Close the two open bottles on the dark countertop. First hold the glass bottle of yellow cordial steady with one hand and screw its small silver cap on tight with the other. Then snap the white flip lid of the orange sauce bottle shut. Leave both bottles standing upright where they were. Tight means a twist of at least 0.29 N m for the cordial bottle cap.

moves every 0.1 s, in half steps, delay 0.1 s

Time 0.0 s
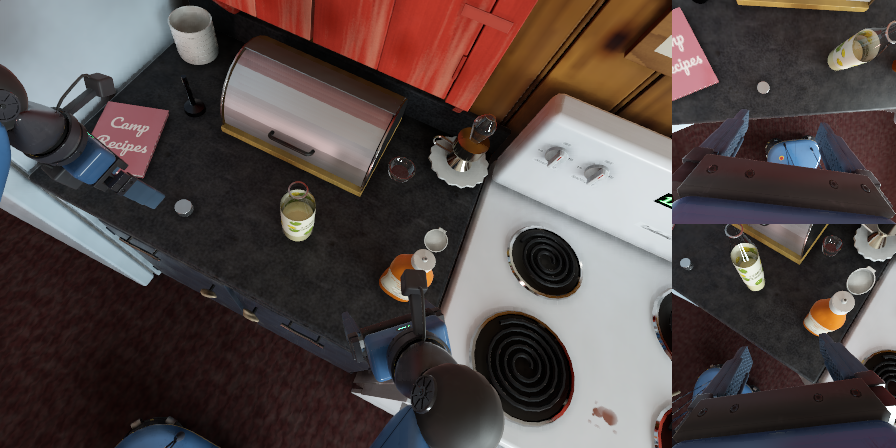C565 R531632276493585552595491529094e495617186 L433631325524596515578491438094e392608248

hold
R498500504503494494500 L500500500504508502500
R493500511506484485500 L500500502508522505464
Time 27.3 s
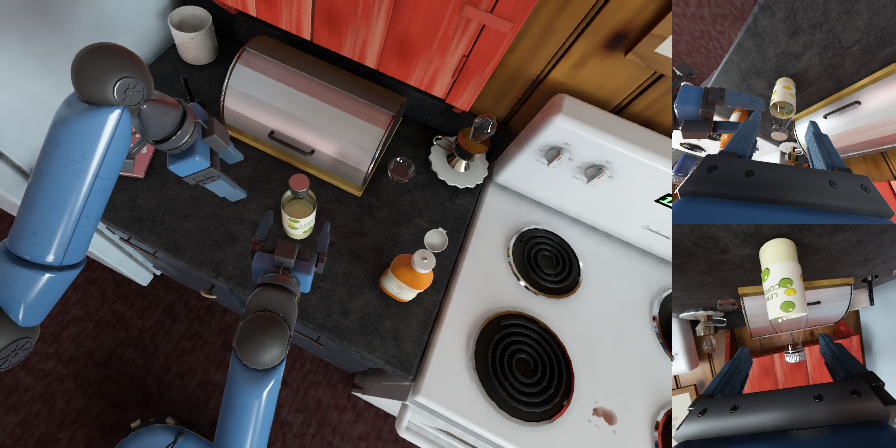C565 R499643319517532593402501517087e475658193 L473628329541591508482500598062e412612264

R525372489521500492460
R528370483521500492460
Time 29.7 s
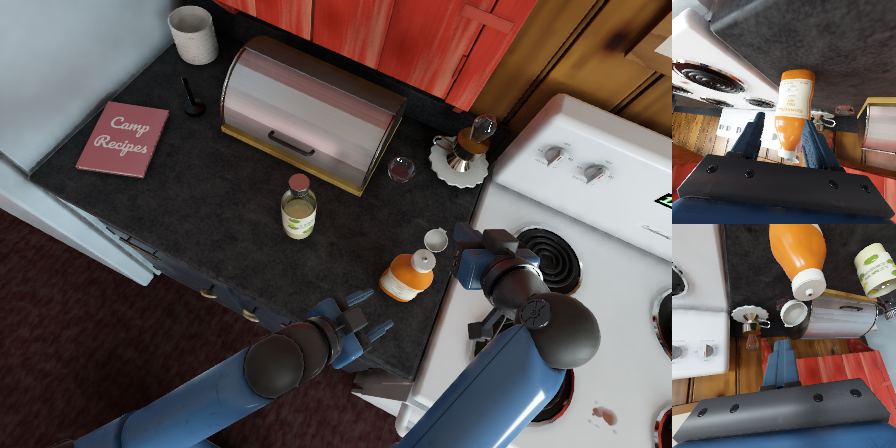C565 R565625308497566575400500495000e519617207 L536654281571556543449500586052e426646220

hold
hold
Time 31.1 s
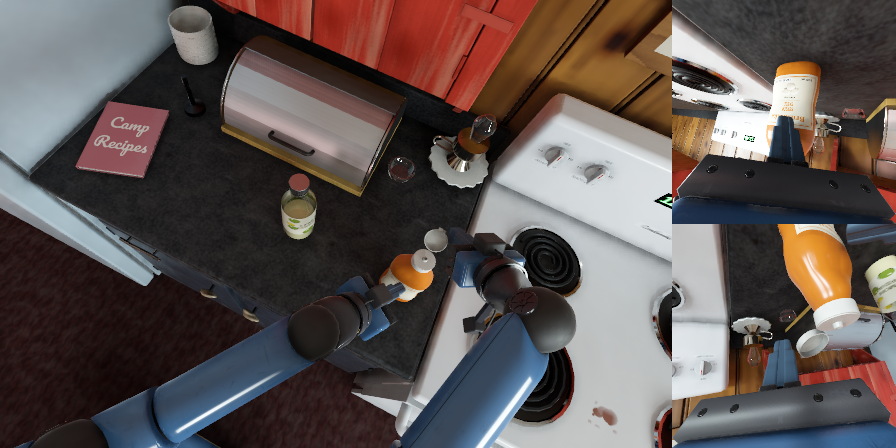C565 R568638312495567574400500493000e520613208 L548661292571556542449500586000e436629228

R488498497
R490490497
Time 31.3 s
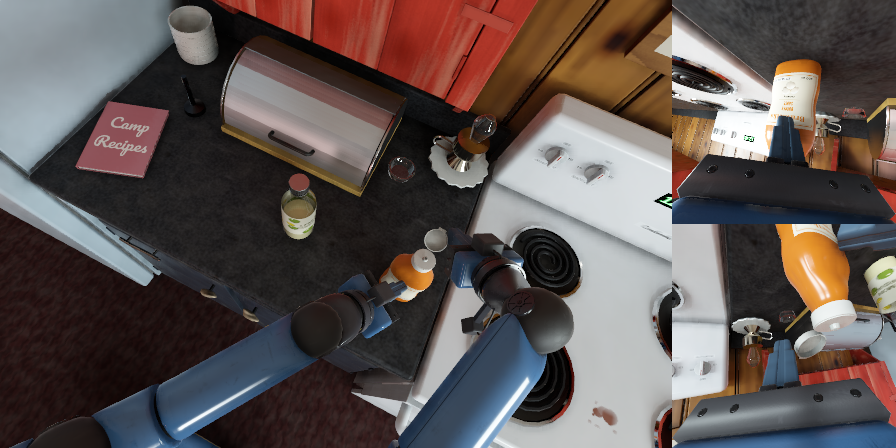C565 R567638311495567574400500494000e520614208 L549661293571556542449500586000e437627229

R492482495
R493478493
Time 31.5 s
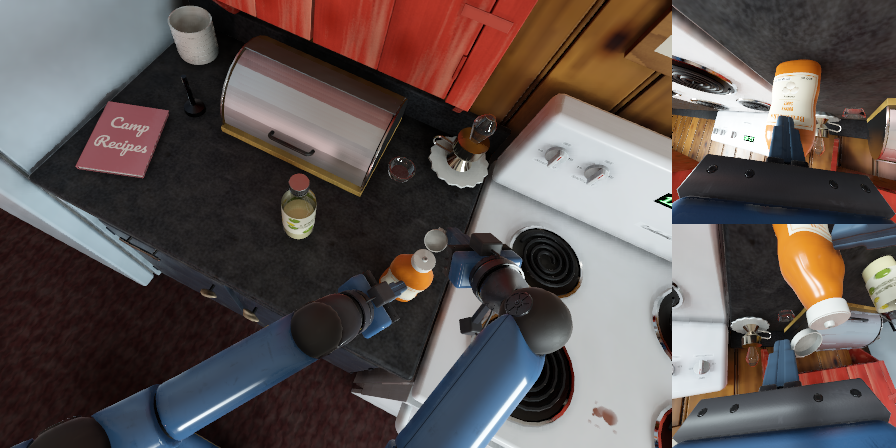C565 R566637311495567574400500494000e519616208 L549661293571556542449500586000e437627229

R493478491
R493478489
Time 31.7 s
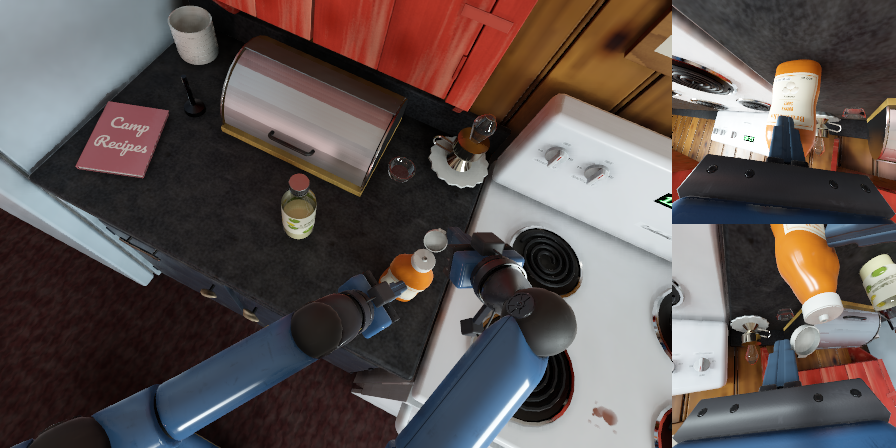C565 R566634310495567574400500494000e519616208 L549661293571556542449500586000e437627229

R493480489
R489480491
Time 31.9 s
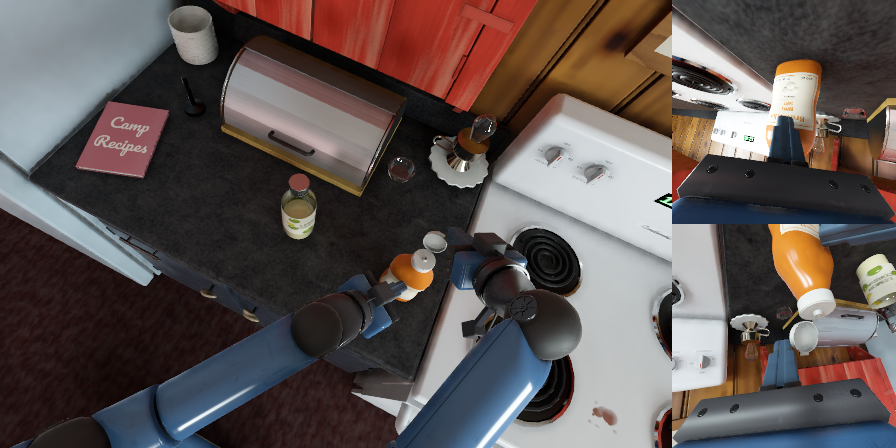C565 R565632309495567574400500494000e519617207 L549661293571556542449500586000e437627229

R485482492
R479486494
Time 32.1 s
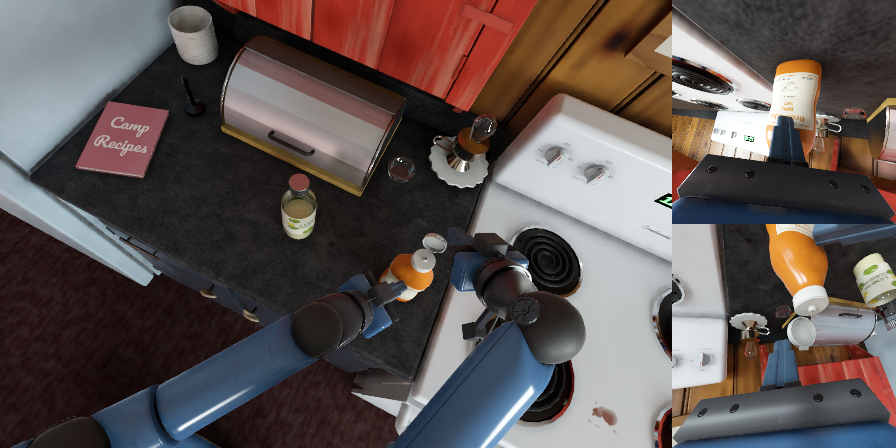C565 R564630308495567574400500494000e519618207 L549661293571556542449500586000e437627229

R475490493
R475494493
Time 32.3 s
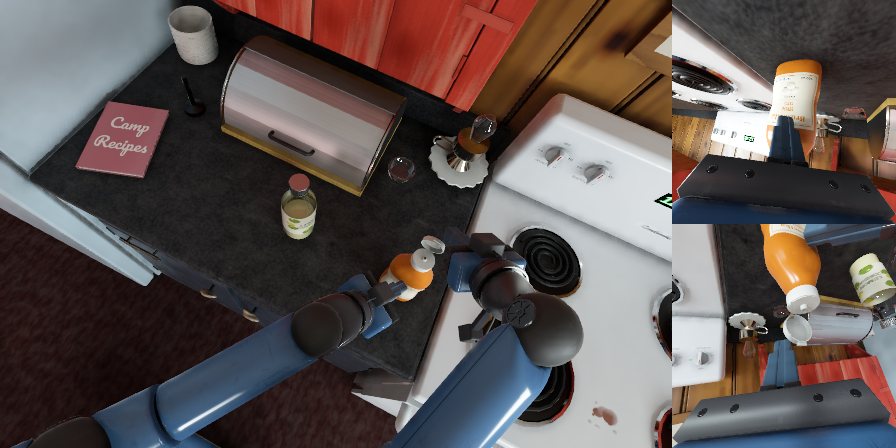C565 R561629307495567574400500494000e518620207 L549661293571556542449500586000e437627229

R475498491
R477502488
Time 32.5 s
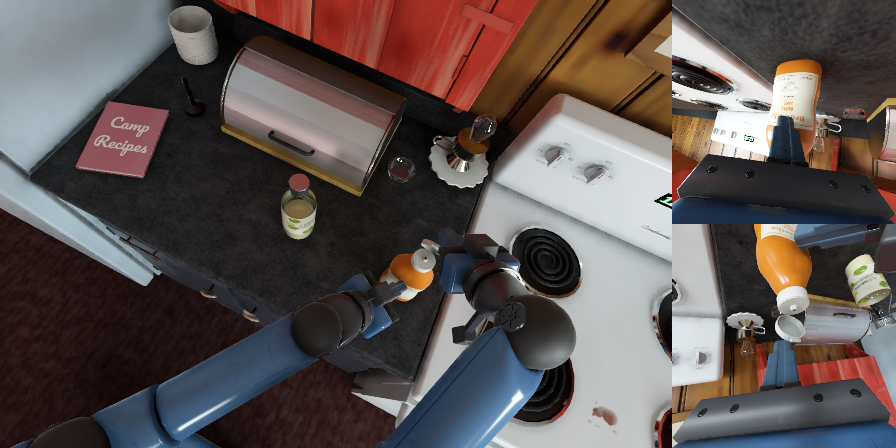C565 R559628307495567574400500494000e516622207 L549661293571556542449500586000e437627229

R479508486
R485512486
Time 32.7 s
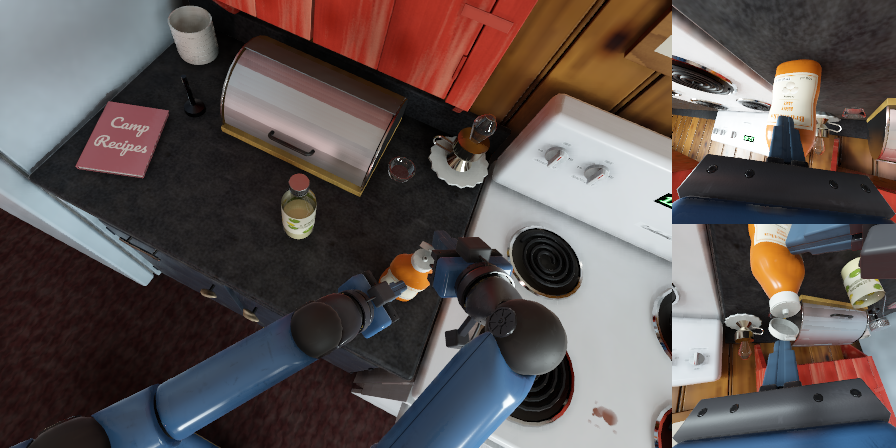C565 R556629305495567574400500494000e515625206 L549661293571556542449500586000e437627229

R489516487
R493518487
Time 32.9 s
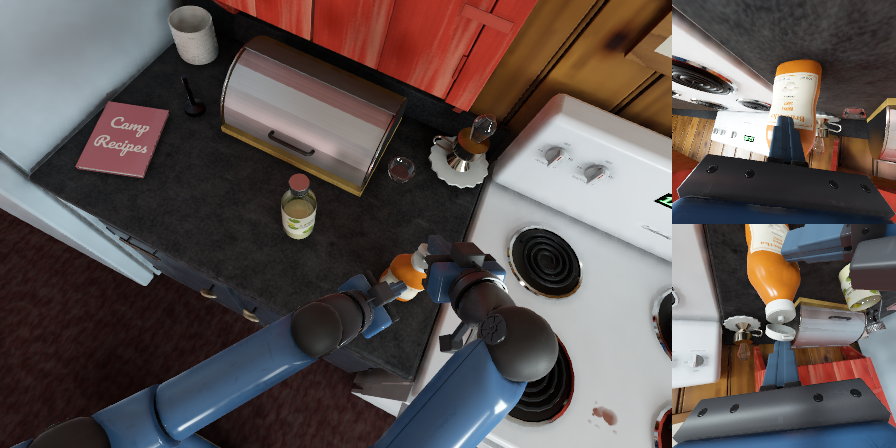C565 R555630304495567574400500494000e514628205 L549661293571556542449500586000e437627229

R495518491
R496516496
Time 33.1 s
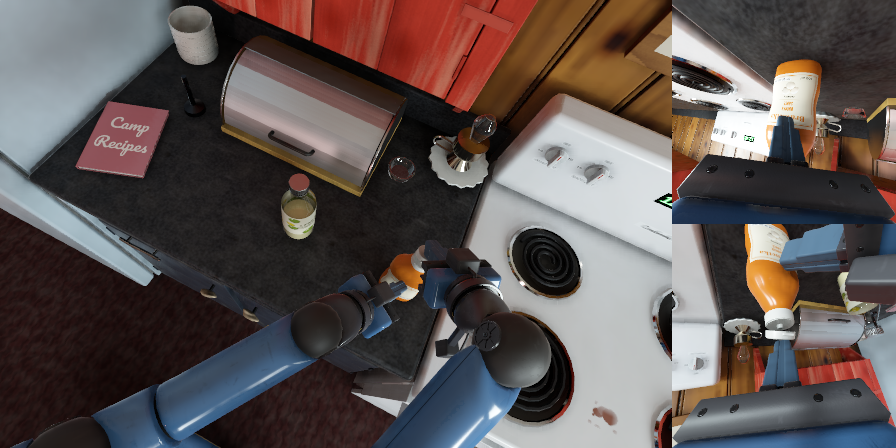C565 R554632303495567574400500494000e513630204 L549661293571556542449500586000e437627229

R498516498
R500510498
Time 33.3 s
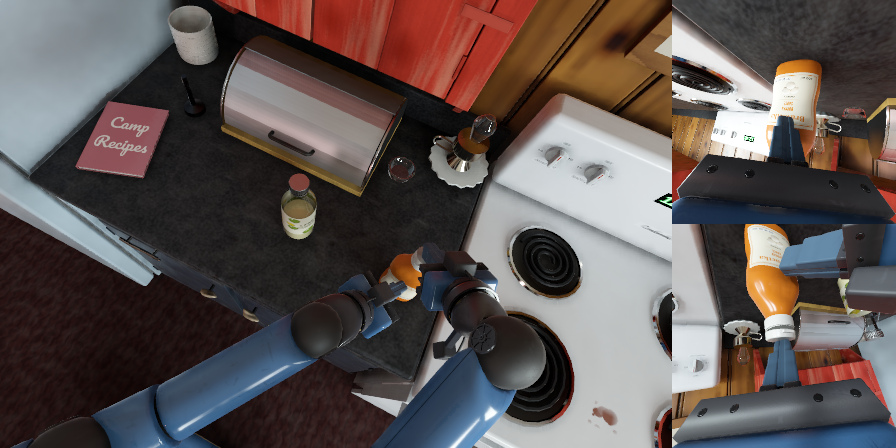C565 R554634302495567574400500494000e513631203 L549661293571556542449500586000e437627229

R500506498
hold
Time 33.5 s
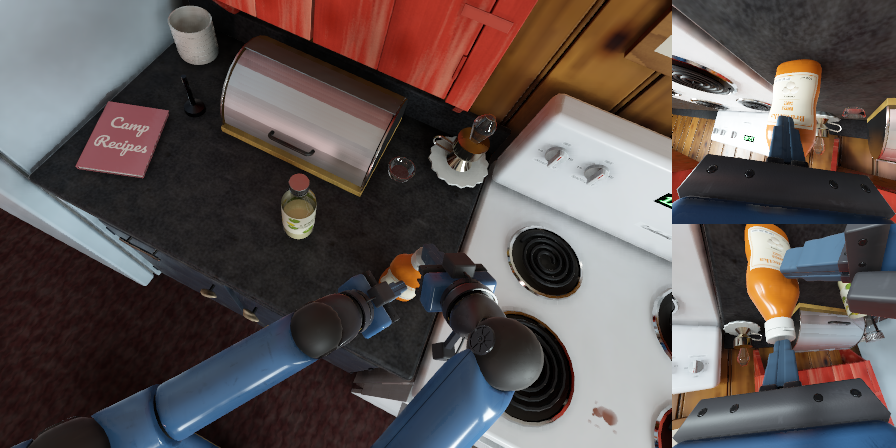C565 R554635302495567574400500494000e513632203 L549661293571556542449500586000e437627229

hold
hold
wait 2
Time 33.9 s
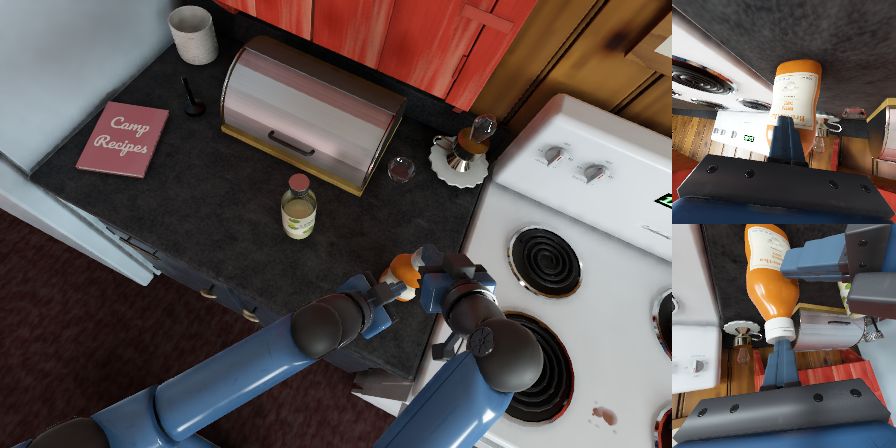C565 R554635302495567574400500494000e513632203 L549661293571556542449500586000e437627229

L502502502
hold
hold
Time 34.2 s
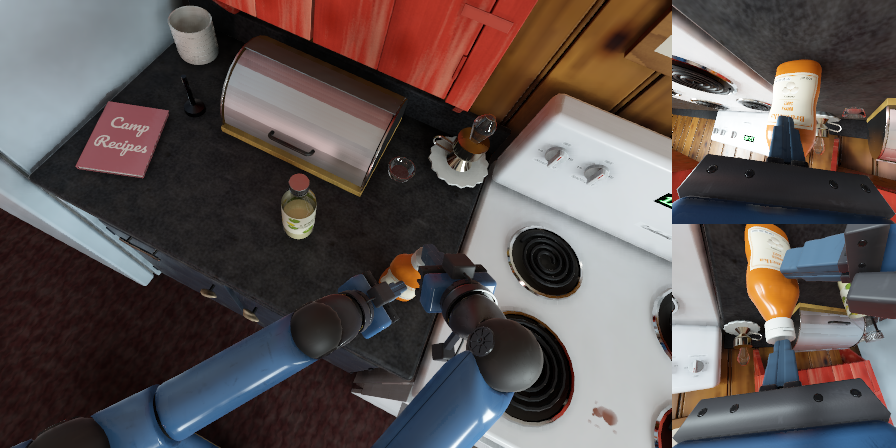C565 R554635302495567574400500494000e513632203 L549661293571556542449500586000e437627229

hold
R500500502 L494498495
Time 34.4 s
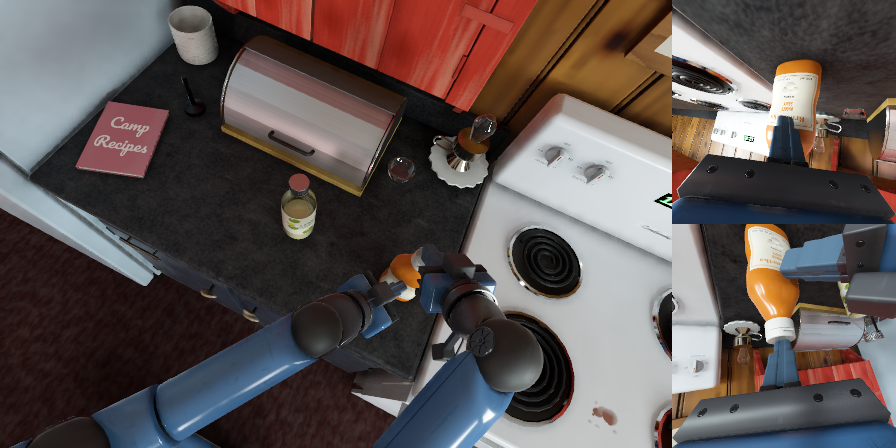C565 R554635302495567574400500494000e513632203 L549661293571556542449500586000e437627229

R500492500 L485496486
R499478490 L473492473
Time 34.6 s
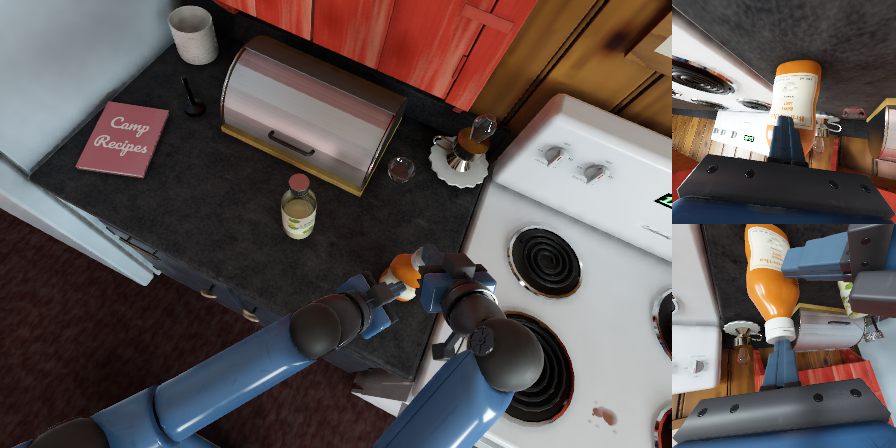C565 R554635302495567574400500494000e513632203 L548661292571556542449500586000e437628229

R501466474500500500540 L460488462500500500540
R501464452500500500540 L456486455500500500540
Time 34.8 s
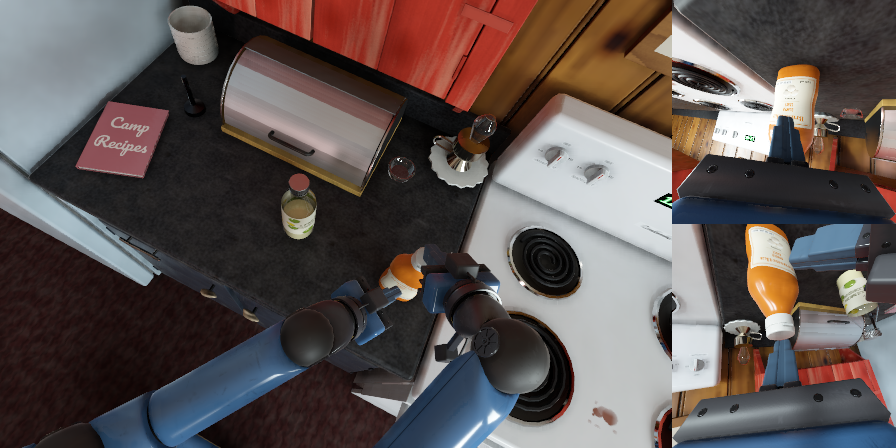C565 R554632301495567574400500494000e513632203 L544660289571556542449500586000e434634226

R503466436500500500540 L460486458500500500540
R505470436500500500540 L471490469500500500540
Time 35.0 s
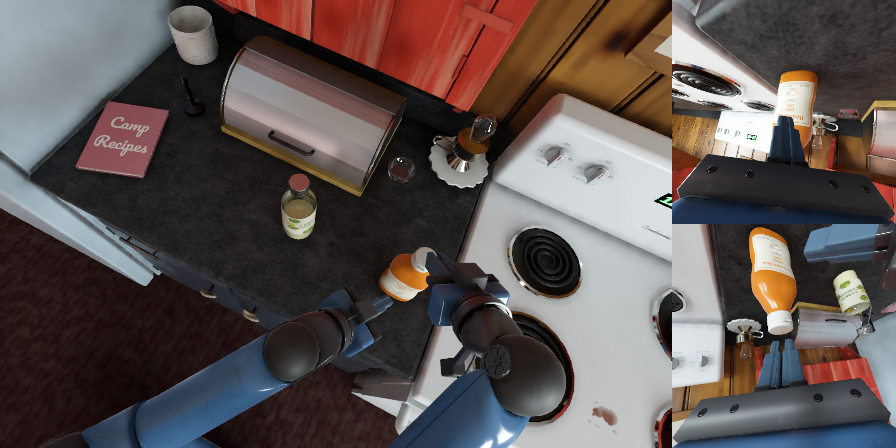C565 R554628295495567574400500494013e514633201 L540658284571556542449500586000e430641223

R503478448500500500540 L484496482500500500540
R503486468500500500540 L493500493500500500540
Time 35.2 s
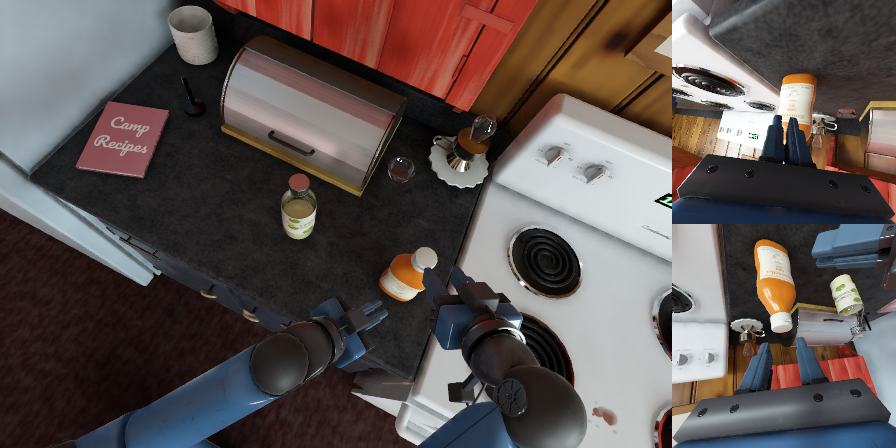C565 R554625288496567574400500494042e515635198 L537657281571556542449500586016e427645221

R501494486500498502540 L498500500500500500540
R500498496500498502530 L500500500500500500540
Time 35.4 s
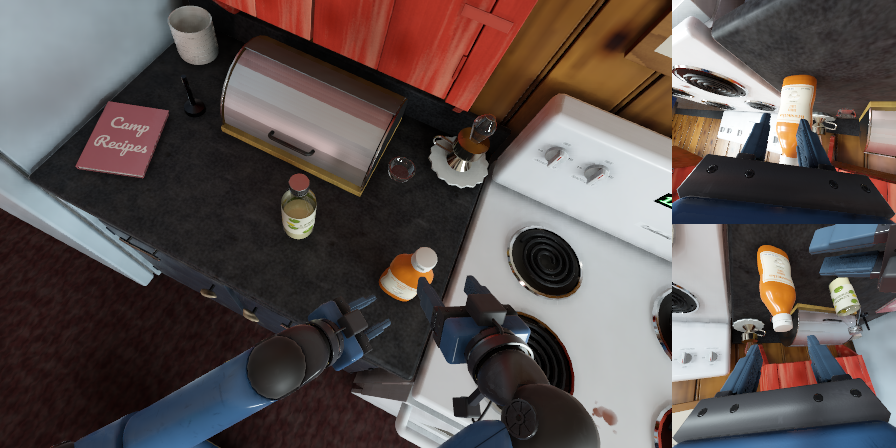C565 R555624285495567574400500494071e515636197 L536657280571556542449500586045e426646220

L500498500500500500540
L500498500500500500527
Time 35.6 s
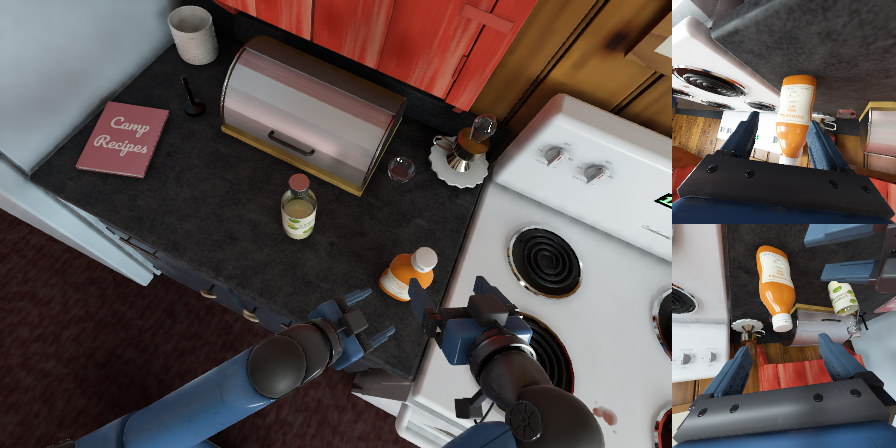C565 R555623285495567574400499493094e516636197 L536657281571556542449500586074e426646220

hold
hold
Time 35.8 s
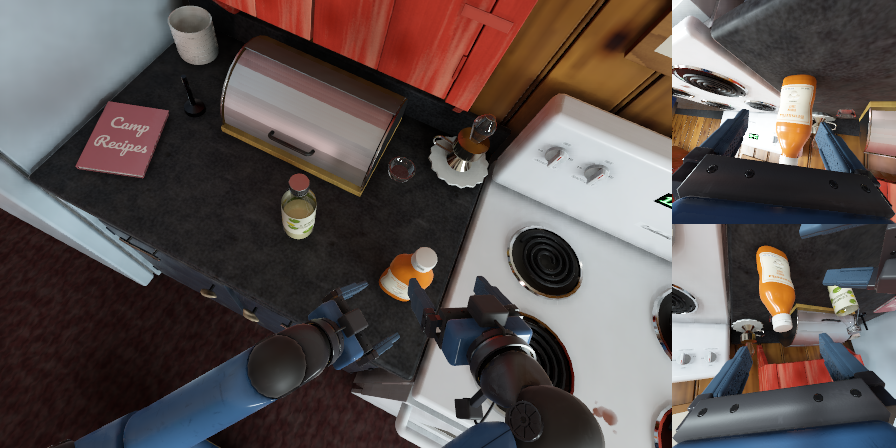C565 R555623285495567574400499493094e516636197 L536657281571556542449500586093e426646220

hold
hold
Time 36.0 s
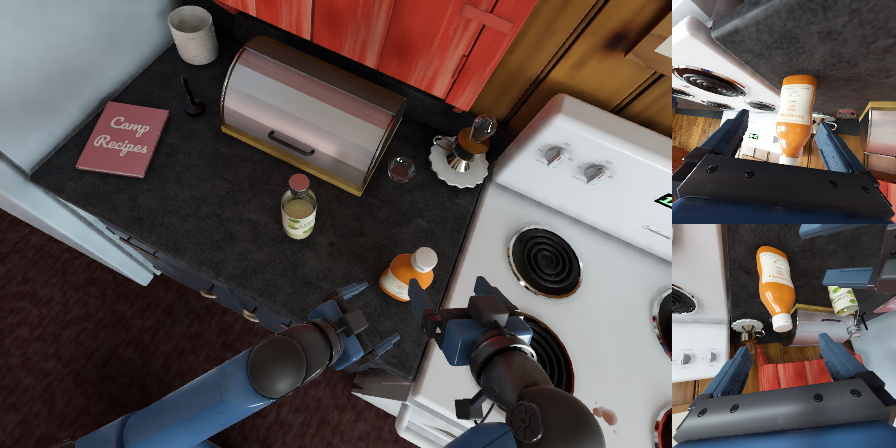C565 R555623285495567574400499493094e516636197 L536657281571556542449500586093e426646220

hold
hold
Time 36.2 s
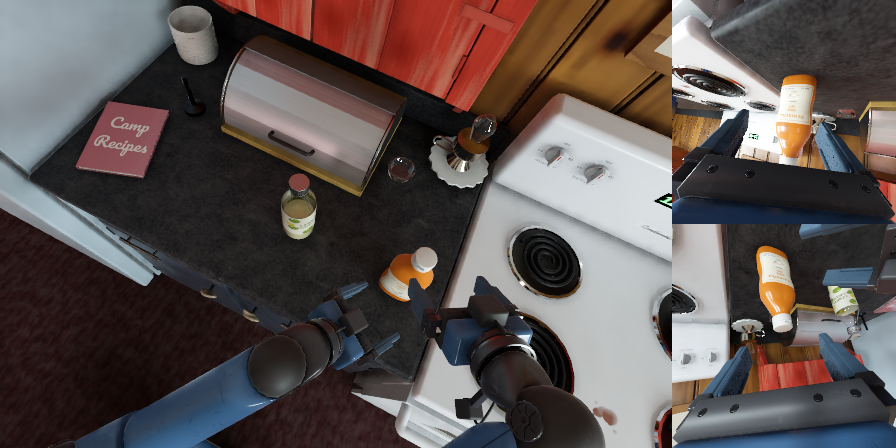C565 R555623285494567574400499493094e516636197 L536657281571556542449500586093e426646220

hold
hold
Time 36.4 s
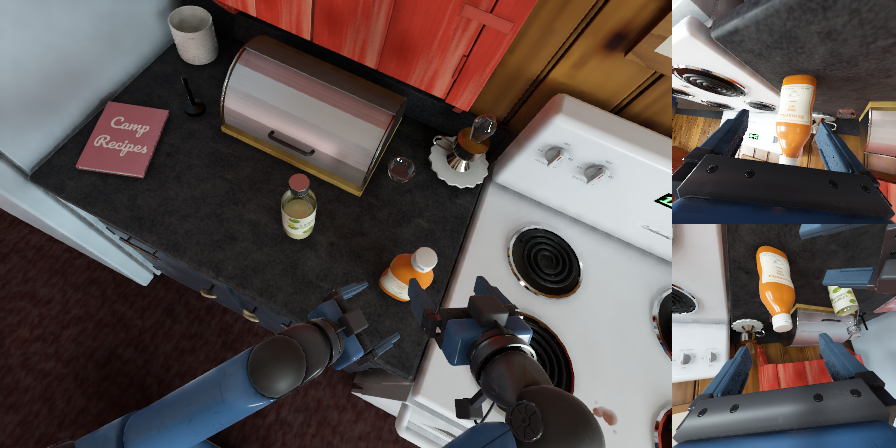C565 R555623285494567574400499493094e516636197 L536657281571556542449500586093e426646220

hold
hold
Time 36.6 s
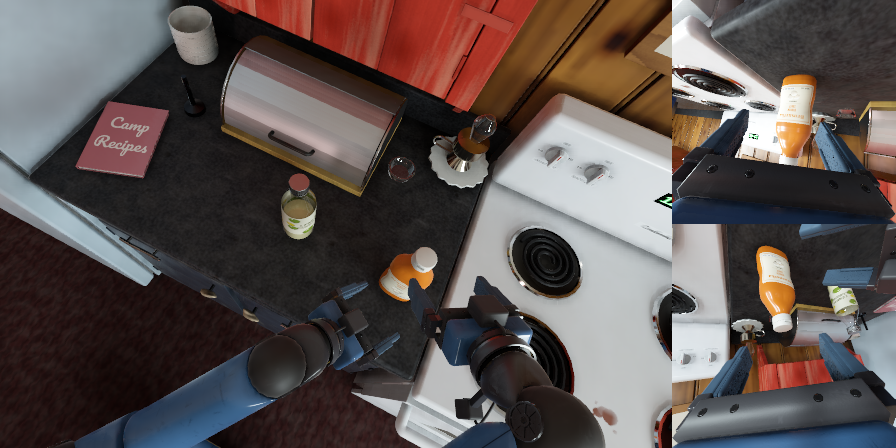C565 R555623285494567574400499493094e516635197 L536657281571556542449500586093e426646220

done
